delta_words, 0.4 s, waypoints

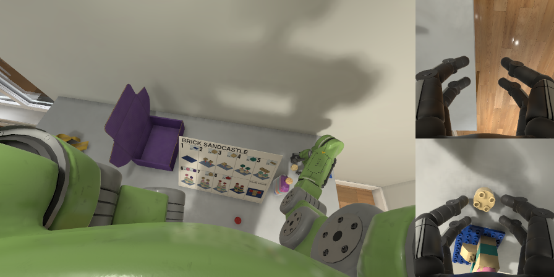R 477 860 275, 0 100 0, -19 0 98, 46, tips 18 -31 147, 18 31 147, -18 31 146, -18 -31 147. L -496 661 29, 0 100 0, -17 0 -98, 46, tips 18 31 147, 18 -31 147, -18 -31 147, -18 31 147. Base. Camera 882, 0 89 45, 100 0 0

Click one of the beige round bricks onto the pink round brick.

R right 0 tipaway 0 close 21t500513500i500488500m500488500r500512500 L right 0 open 1t500500500i500500500m500500500r500500500 B500500500
